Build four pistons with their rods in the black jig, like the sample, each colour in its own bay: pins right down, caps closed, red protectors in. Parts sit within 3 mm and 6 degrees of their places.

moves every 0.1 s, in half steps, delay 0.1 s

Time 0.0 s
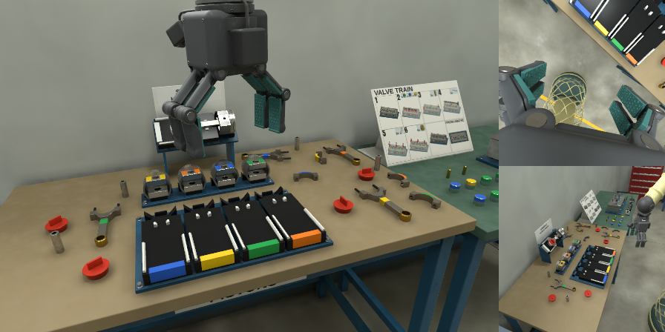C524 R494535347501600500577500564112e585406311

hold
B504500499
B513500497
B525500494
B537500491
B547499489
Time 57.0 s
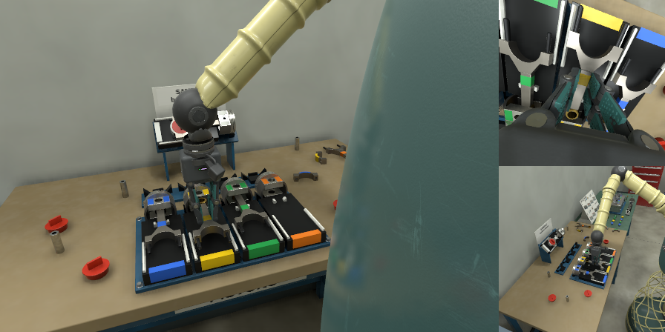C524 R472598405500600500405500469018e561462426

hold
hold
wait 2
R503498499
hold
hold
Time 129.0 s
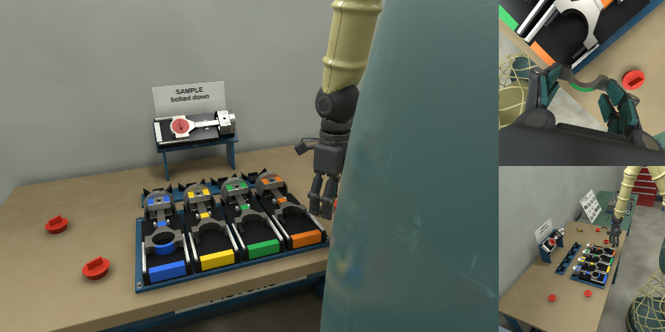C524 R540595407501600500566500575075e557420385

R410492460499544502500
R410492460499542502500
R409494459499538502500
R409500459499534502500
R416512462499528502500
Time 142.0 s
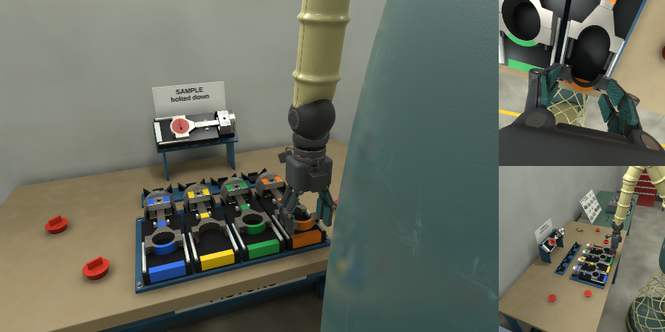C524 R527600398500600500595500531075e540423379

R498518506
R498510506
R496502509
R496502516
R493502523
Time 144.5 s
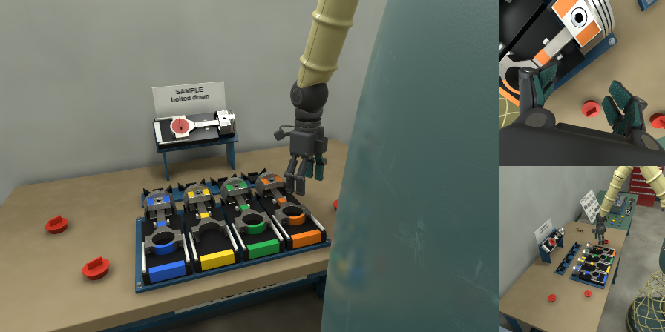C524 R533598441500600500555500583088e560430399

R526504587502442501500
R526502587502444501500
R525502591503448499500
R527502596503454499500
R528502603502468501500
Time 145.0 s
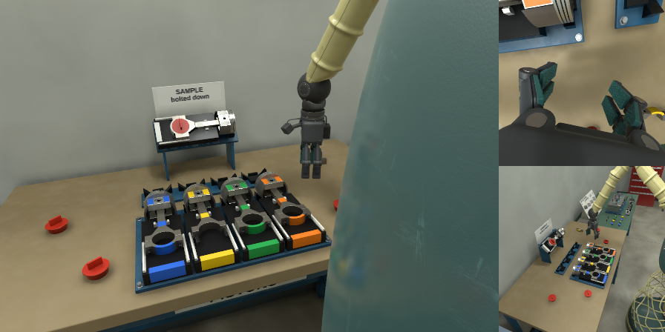C524 R540599466500600500505500600088e581439414

R532504609502484501500
R533504613
R532504615
R530504615
R531504613
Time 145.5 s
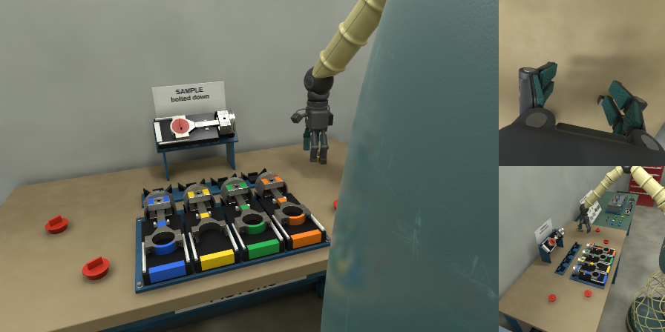C524 R549601497500600499493501600088e595455426

R529508601
R522510583
R511512550503500499500
R502510520
R498506504
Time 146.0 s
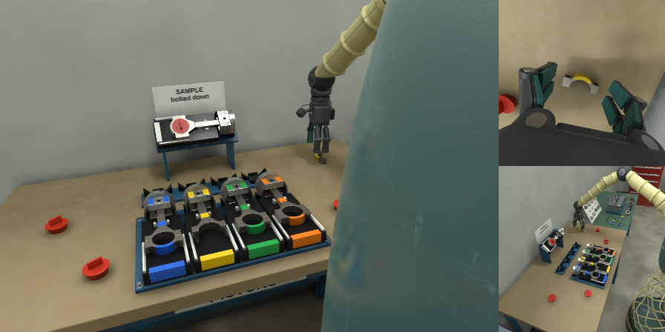C524 R555604519500600499493501600088e597471434

hold
hold
hold
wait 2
R497498497
hold
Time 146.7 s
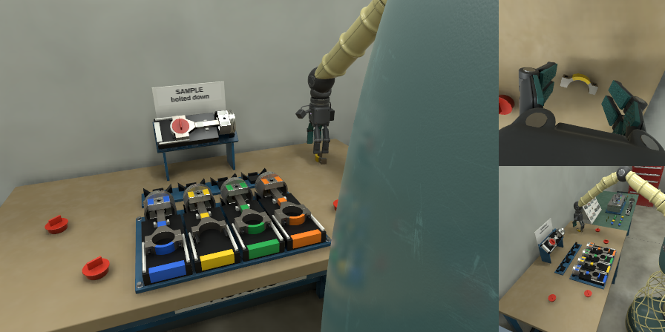C524 R555604519500600500493500600088e597471434

hold
hold
R498522499
R498544499
R500544500
R499528502
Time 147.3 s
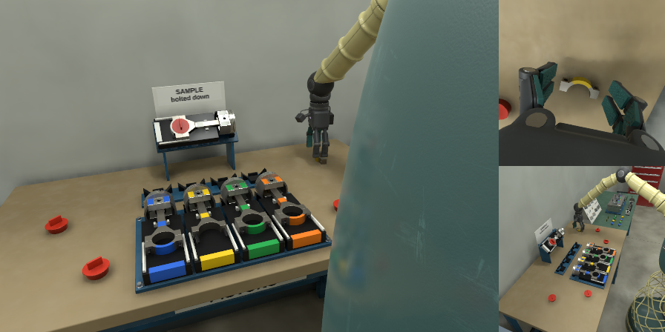C524 R555611519500600500493500600088e595475436

R501512498
hold
hold
R498498499500502500478
hold
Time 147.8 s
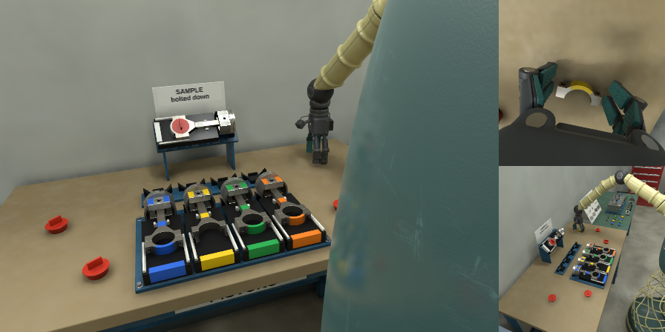C524 R555613519500600500494500600088e595477437

hold
hold
hold
hold
R496482494500498500500
R490468483500496500500
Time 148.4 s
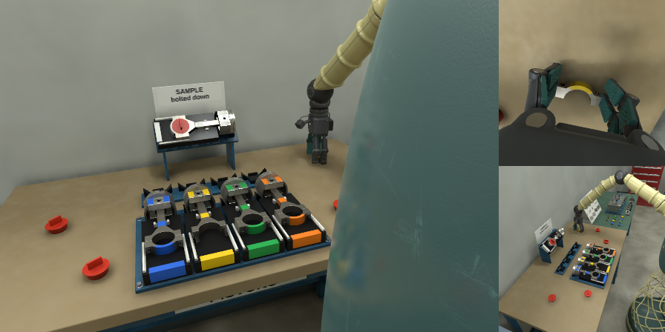C524 R555613519500600500494500600075e595476436

R477460458500490500500
R463460432500484500500
R455458420500478500500
R452460417498476499500
R453464415498472499500e498448473
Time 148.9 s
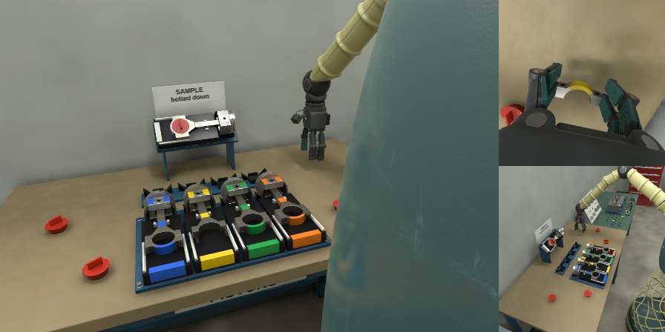C524 R546603504500600501480499598075e594460429

R451466414498470499500e498452473
R451466416498468499500e495456472
R453468415498466499500
R453470415498466499500
R452472417500464500500
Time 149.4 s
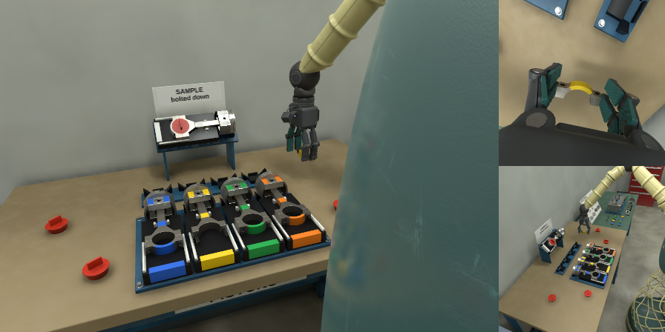C524 R534594481500600500451500587075e593447421

R452476417500462500500
R452478417498462499500
R452480417498462499500
R452480417498462499500
R451484414497462501500
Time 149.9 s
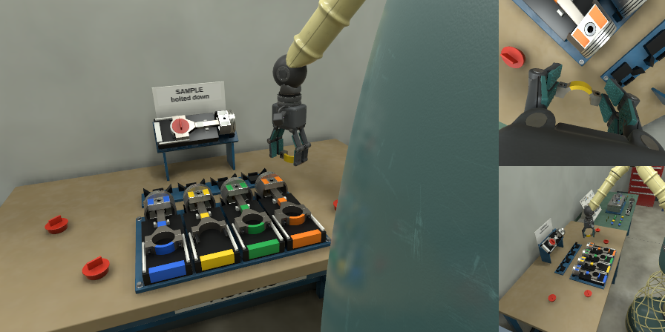C524 R522588460500600501426500567075e589440415

R452488417499462502500
R452490417500462500500
R451492414500462500500e474488489
R451498414500462500500
R453502415498464499500
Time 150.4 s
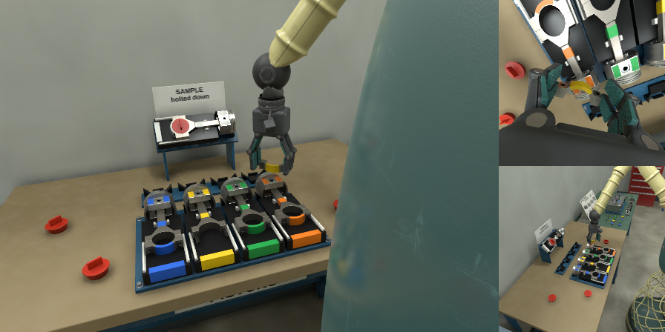C524 R508585434500600501405500532075e580434409

R453506415498464499500
R451508416499464502500
R451510414499466502500
R452512413500468500500
R451514414500470500500
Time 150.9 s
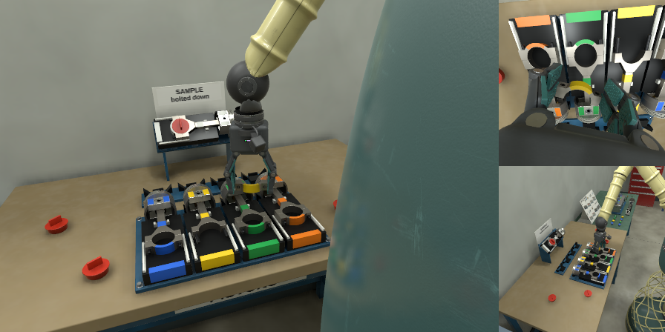C524 R496587413500600500400500502075e569433406

R452516413498472499500
R452520413497474501500
R452526417499476502500
R459534428500480500500e427516478
R469536446500486500500
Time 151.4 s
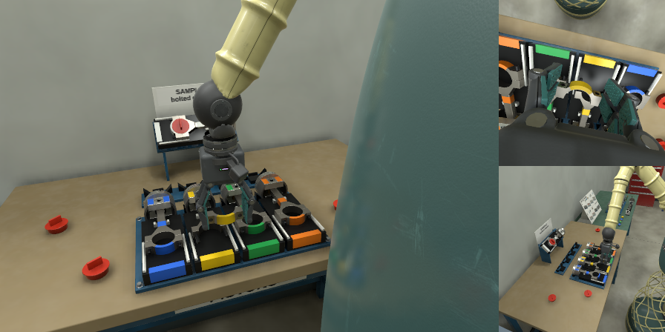C524 R482593387500600500404500473075e545435398

R484530471499492502500
R495520491
R501510498
hold
R500500500
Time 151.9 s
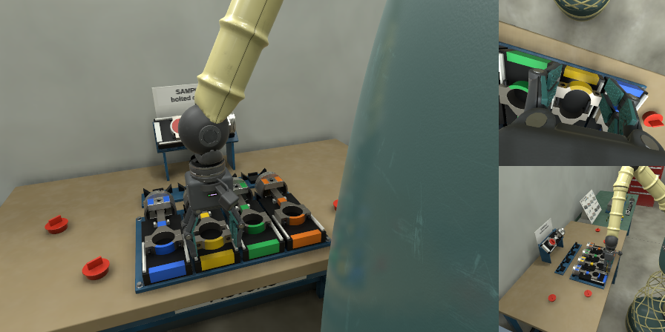C524 R479600381500600500405500468075e538437396

hold
hold
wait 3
R502498501
hold
hold
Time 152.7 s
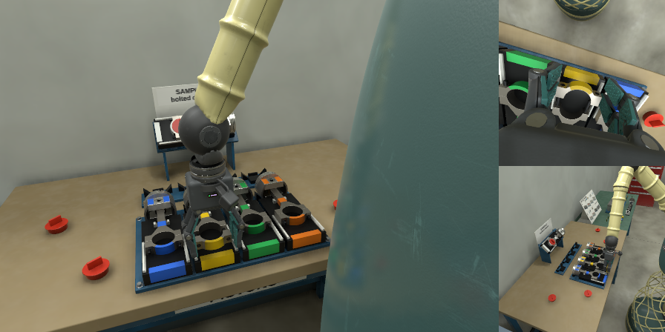C524 R479600381500600500405500468075e538437396

hold
R502512501
R503522503500502500500
R500518504
R500508506
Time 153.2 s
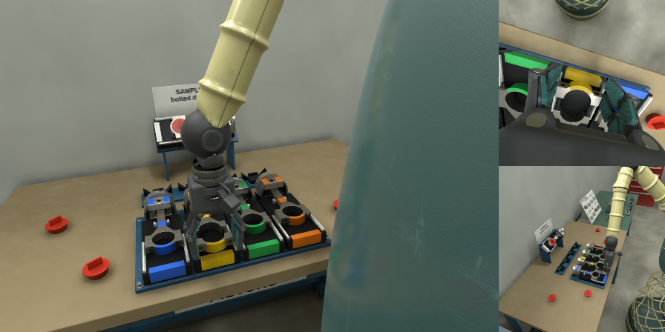C524 R480602382500600500405500469075e537439396

R498504510
R497502518
R494502526
R492502529
R492502529
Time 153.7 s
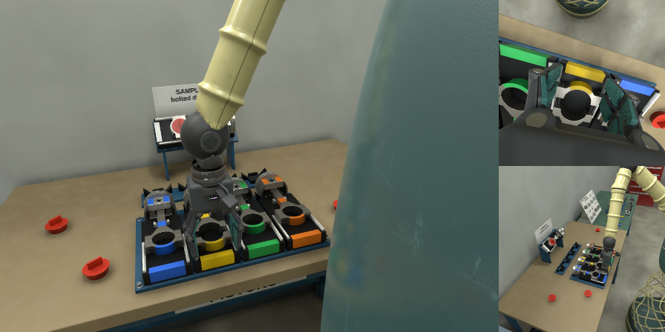C524 R478603385500600500405500469075e537441399

R494502526
R497502516
R500502506500500500514
R501502503500500500513
hold
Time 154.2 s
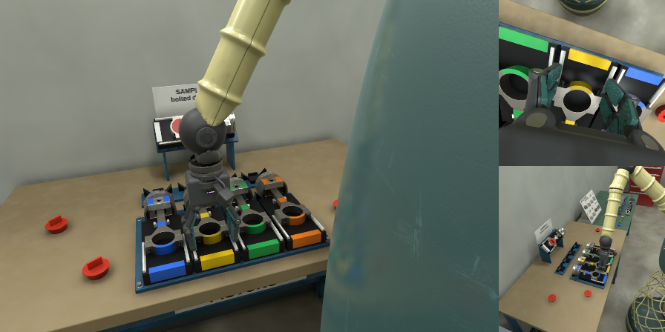C524 R477603390500600499405500469081e540443403

hold
hold
hold
R490480498500502500500
R474460494500508500500
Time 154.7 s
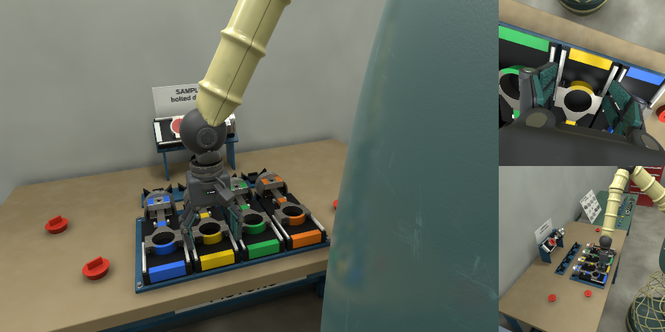C524 R477603391500600500405500469088e541442403

R445462487500520500500
R415478480500532500500
R402492476501542498500
R403496477500548500460
R407496478499550502460
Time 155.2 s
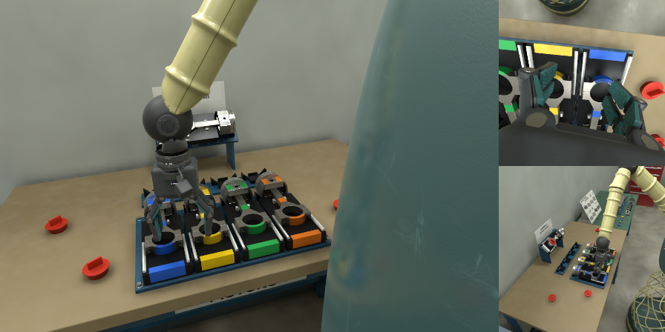C524 R457597386501600500400501497088e528442394

R411498480499552502460
R411502480500552500460
R407502478502550501481
R405502478501548503500
R407502478499544502500
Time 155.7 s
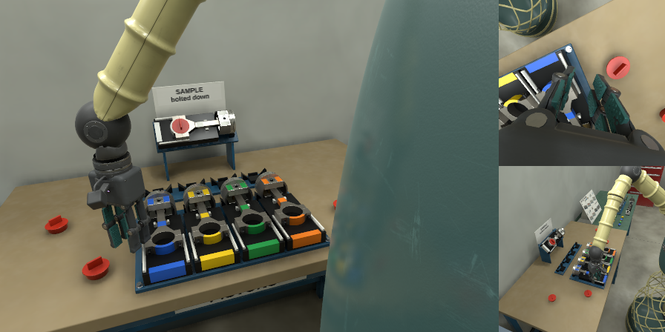C524 R432597380501600500411501545034e509448380

R415506481499536502500e449538476
R426510484502526501500e464544498
R454512490502514501500e482536512
R483512495499506502500e496522516
R498506499e504510517
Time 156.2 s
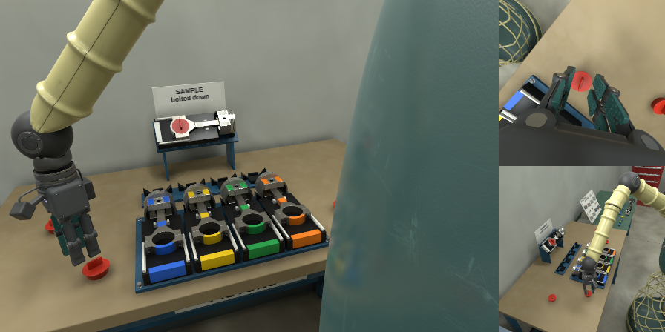C524 R414599375501600500425501566034e500457378

R500502500e506506516
Re504504510
hold
hold
R508512512
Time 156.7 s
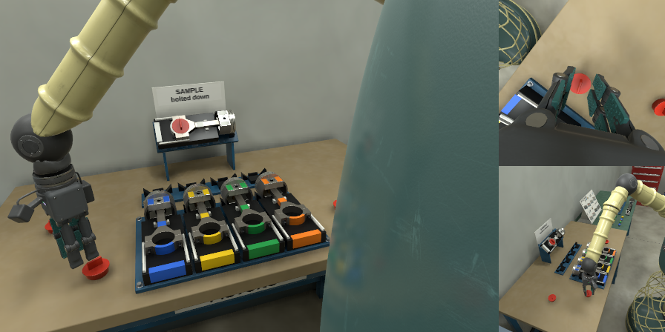C524 R413600375500600500425500567034e501459381

R515526521
R515536521
R511538515
R506528507
R502516501
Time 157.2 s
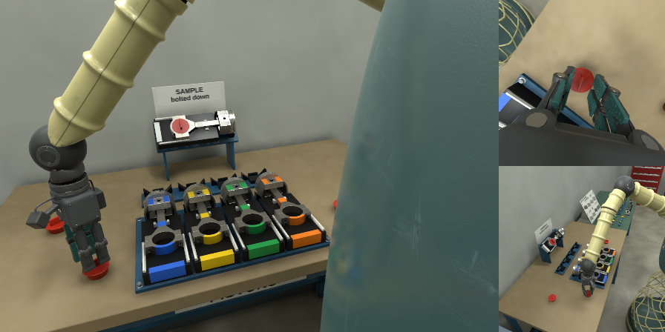C524 R416608380500600499425501567034e500463384

R500506500
hold
R500500500502500501466
hold
R501498498
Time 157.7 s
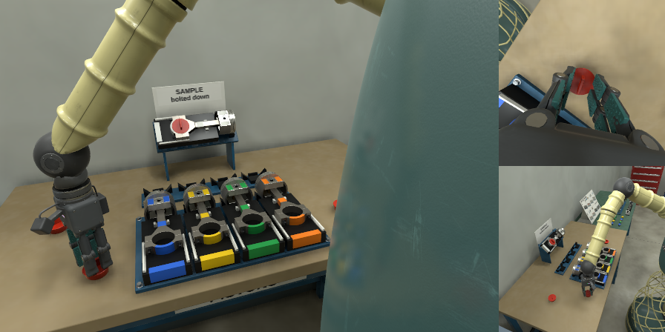C524 R416609380500600500425500566033e500464384

hold
hold
hold
hold
hold
R502474501
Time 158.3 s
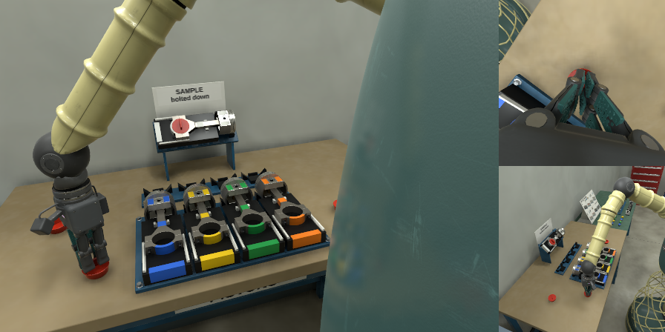C524 R416609380500600500425500566004e500463383

R508448501500504500500
R528430505498514499500
R547428511498526499500
R567444517498534499500
R580464521498538499500
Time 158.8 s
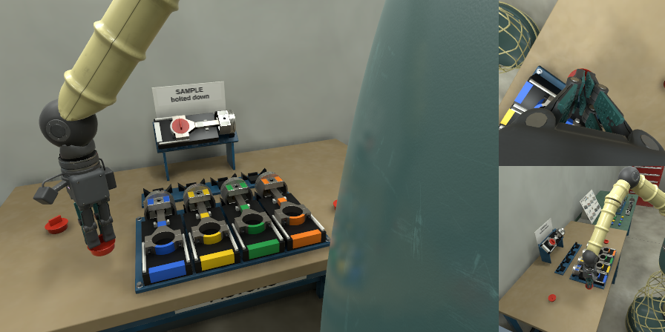C524 R424594382499600500435499576004e507452382

R586480523500540500500e549448497
R588490524501540498500e544456494
R584496522499532497500e537464494
R572502519499524497500e529472497
R545508512
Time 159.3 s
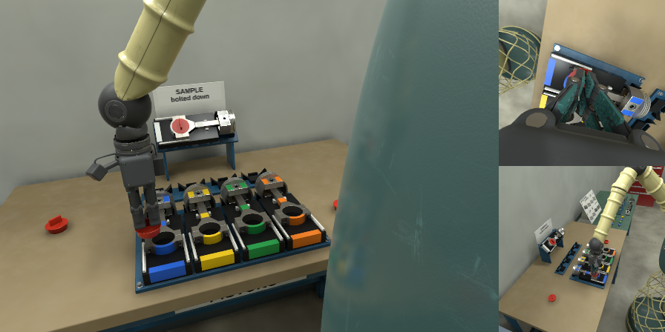C524 R448590389500600500467500594004e522436381

R517510505500504500500
R504510502
hold
hold
hold
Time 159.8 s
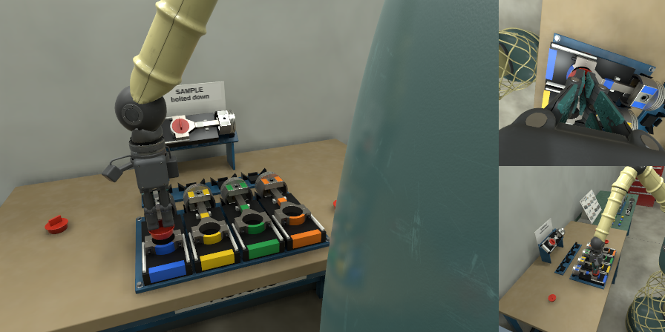C524 R451592389500600500468500595004e522436381

R501514498
R499528497
R498532499
R498524499
R501514498
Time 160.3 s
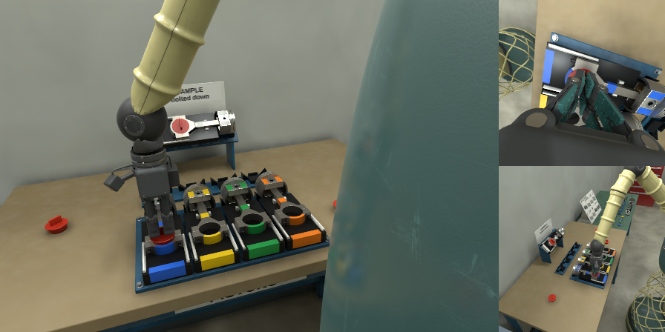C524 R451598389500600500468500595004e518440382

R501504498500500500518
hold
R500500500
hold
hold
hold
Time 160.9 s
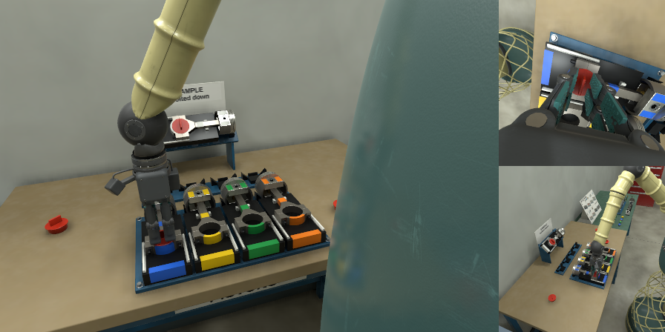C524 R451599389500600500468500595024e518440382

R497474501
R488452503500498500500
R450460516500490500500
R412486528501484498510
R393504537501478498500
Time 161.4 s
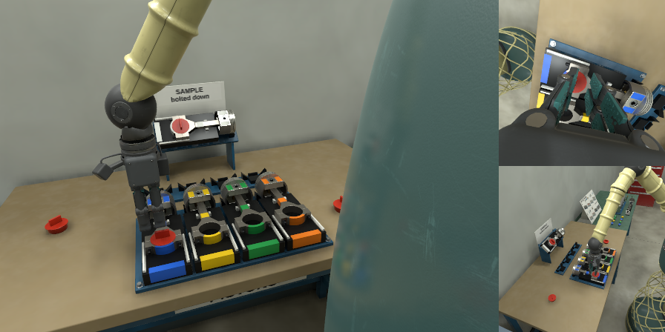C524 R440591392500600500462500592030e518442384

R391508537500474500500
R396506535501472503500
R396506535501470503500
R394510536502468501500
R394510536502468501500
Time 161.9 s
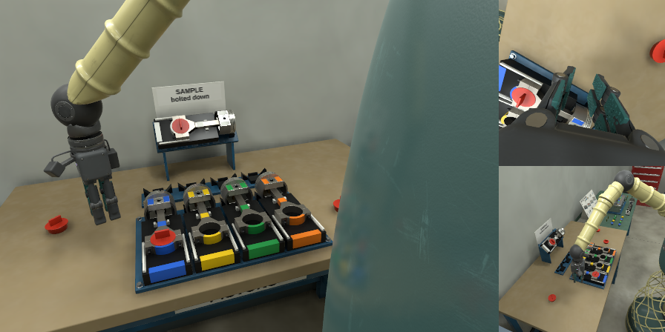C524 R411593402501600500438501579034e506462391

R396510536501468503500
R396508535501470503500
R396510535501472503500
R397514533501474503500
R408516528502480501500
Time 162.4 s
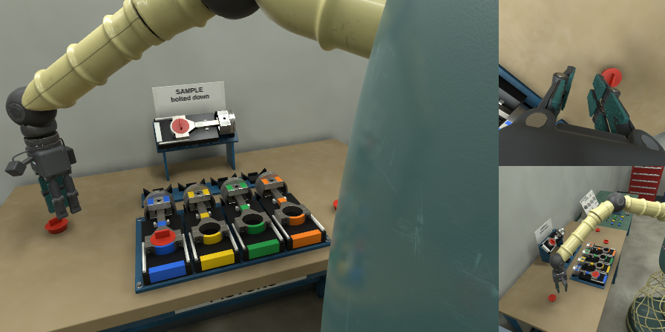C524 R382596411501600499419501558034e491491389

R422516526504486502500
R447514517503492503500
R474514506501496503500
R490510502
hold
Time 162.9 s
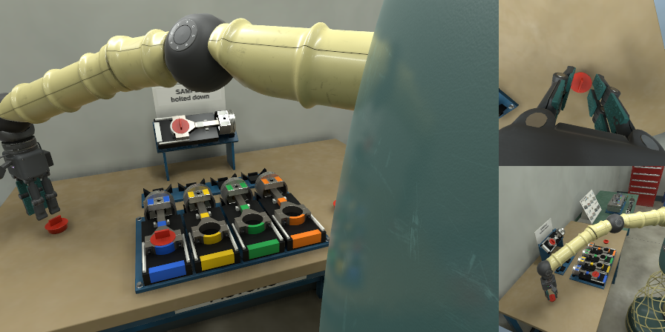C524 R370599415501600499415501552034e482511382

hold
R506514511502496501500
R510526522502492501500
R510536524500494500500
R507538518500496500500
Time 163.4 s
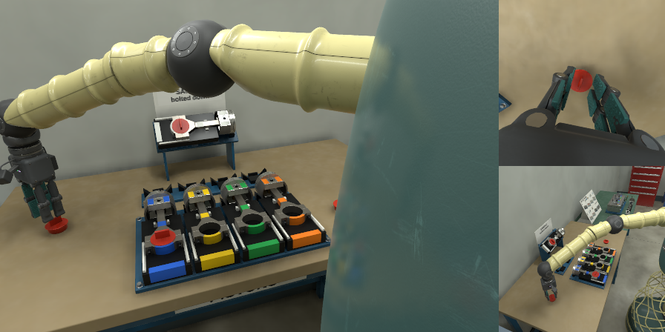C524 R371604418500600500413500549034e482513382

R503530508
R502516501
hold
R500500500
hold
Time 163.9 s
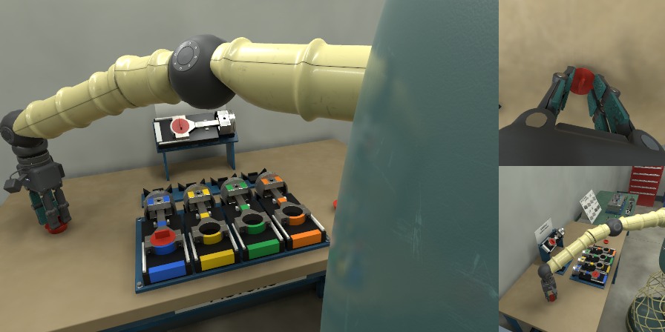C524 R372609420500600500412500548034e482518383

R500500500500500500466
R500500500
hold
hold
hold
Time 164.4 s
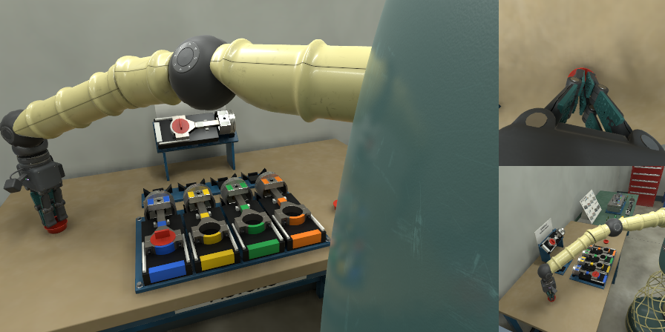C524 R372609420500600500412500548004e482518383

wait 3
R510474498
R522450494500504500500e526426531
R544438488500508500500
R565446484498510499500
R581452482498514499500
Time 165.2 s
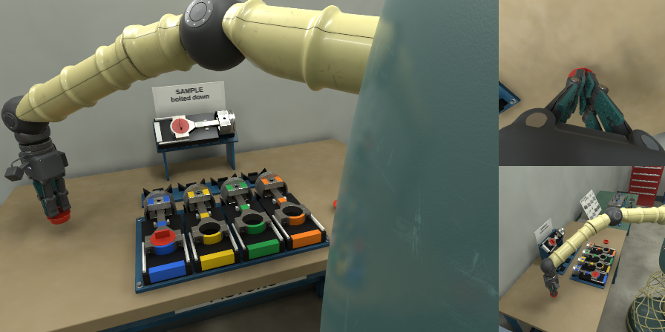C524 R381598418500600501415499552004e490496391

R594460477498520499500
R601466475498522499500
R603470476496522498500
R601476475496524498500
R601480475498526499500
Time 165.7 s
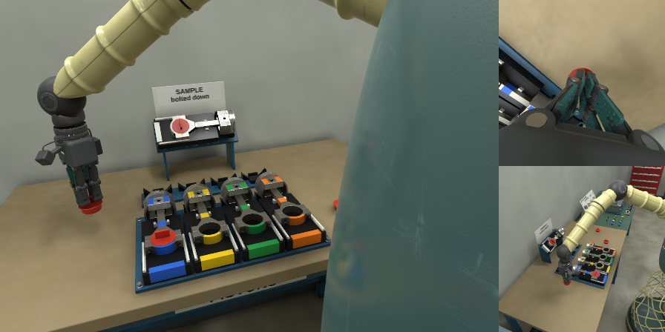C524 R405590412499600500426499567004e505471396

R603484476499526497500e559424499
R603486476499526497500
R605492477499526497500
R606496475498526499500
R604500474498526499500
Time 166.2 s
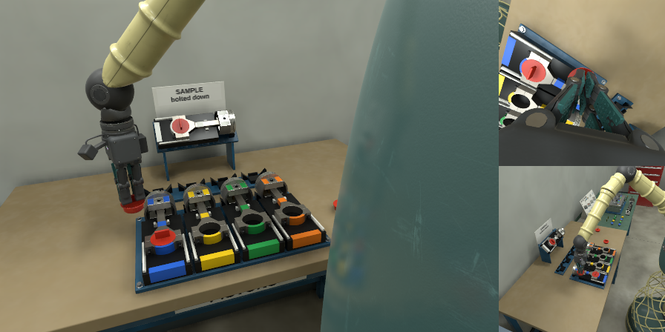C524 R437587405499600501446499584004e524445393

R604502474499524497500
R605508477499522497500
R605510477499520497500
R601512477498516499500
R592512478498514499500
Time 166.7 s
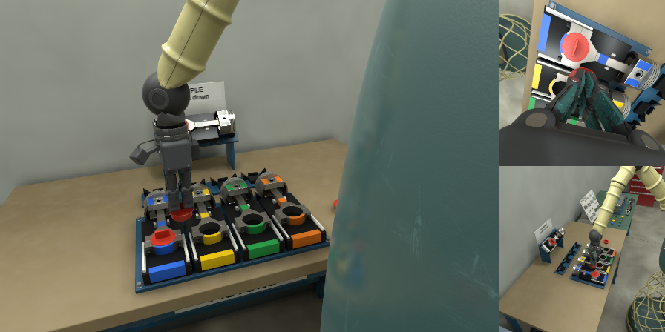C524 R465589399499600500464500593004e534432387

R565514484499510497500
R532516492
R510512498
R502506501
hold
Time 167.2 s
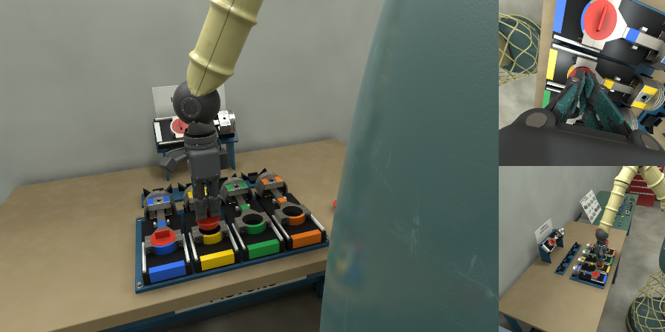C524 R475592397500600500468501595004e536430386

hold
hold
R498502499
R498514499
R500528500
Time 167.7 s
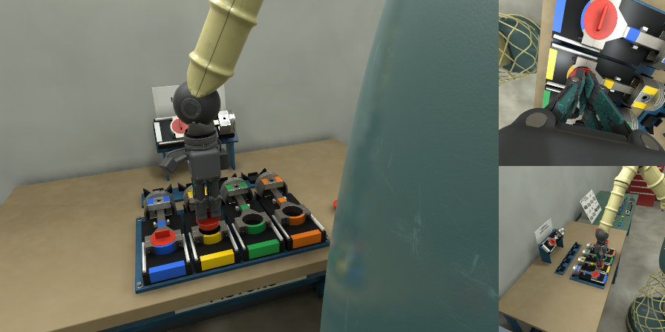C524 R474593397500600500468500595004e535431386

R500530500
R498524499
R501512498
R501504498502500501518
hold
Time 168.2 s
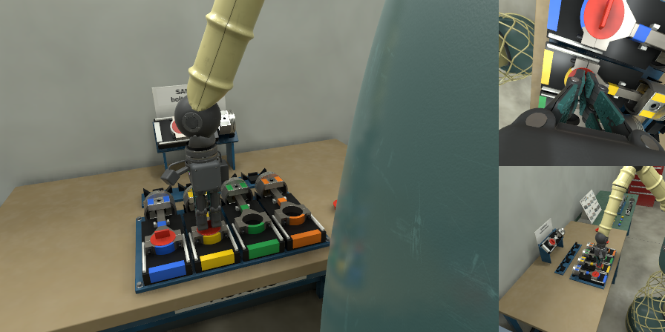C524 R474598397500600500468500595008e531434386

R500502500
hold
hold
hold
R507474505
R519450512
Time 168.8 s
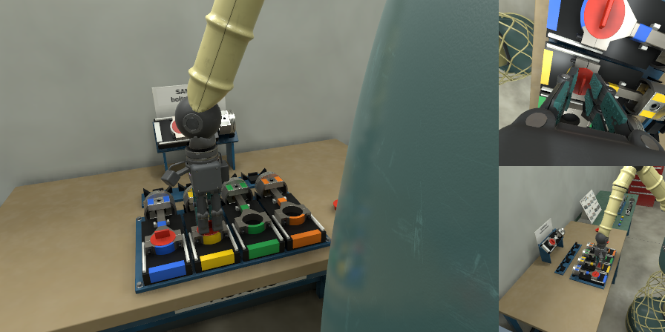C524 R474599397500600500468500595024e530434386

R550452536500502500500
R581472560500502500510
R595492573
R597502573498502499500
R598506572e586504547
